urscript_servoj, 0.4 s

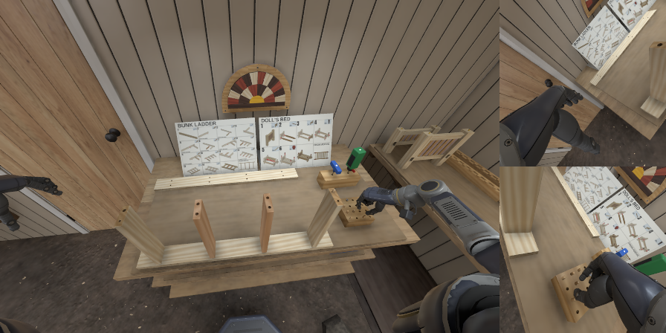R joints 77 68 -94 50 113 -60 -77, 478 -498 944, 0 1 -100, 79 62 1, 8, tips 15 30 124, 15 64 126, 7 43 74, -10 40 66, -21 40 59. L joints 84 65 -43 75 75 -95 -41, 419 547 1169, 0 0 -100, -95 30 0, 94, tips 15 8 124, 21 -102 126, 4 -101 125, -12 -102 121, -28 -100 105. Torso joints 727. Base. Head -4 45. Camera 114 -6 1590, 71 -5 -71, -7 -100 0
servoj([1.3417, 1.1800, -1.6423, 0.8807, 1.9745, -1.0389, -1.3482]) # right
rq_move(233) # right
set_thumb([0.015, 0.030, 0.124]) # right
set_index([0.015, 0.064, 0.126]) # right
set_middle([0.007, 0.043, 0.074]) # right
set_ring([-0.010, 0.040, 0.066]) # right
set_little([-0.021, 0.040, 0.059]) # right
servoj([1.4605, 1.1339, -0.7578, 1.3068, 1.3059, -1.6582, -0.7108]) # left
rq_move(5) # left
set_thumb([0.015, 0.008, 0.124]) # left
set_index([0.021, -0.102, 0.126]) # left
set_middle([0.004, -0.101, 0.125]) # left
set_ring([-0.012, -0.102, 0.121]) # left
set_little([-0.028, -0.100, 0.105]) # left
set_torso([0.727])
set_base([0.000, 0.000, 0.0000])
set_head([-0.0702, 0.7840])

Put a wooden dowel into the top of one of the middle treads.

servoj([1.2614, 1.1335, -1.5923, 0.6593, 2.0082, -1.0716, -1.5054]) # right
set_ring([-0.010, 0.040, 0.065]) # right
set_little([-0.022, 0.039, 0.059]) # right
servoj([1.4619, 1.1325, -0.7580, 1.3081, 1.3058, -1.6583, -0.7116]) # left
rq_move(4) # left
set_little([-0.028, -0.101, 0.105]) # left
set_base([0.000, 0.000, -0.0002])
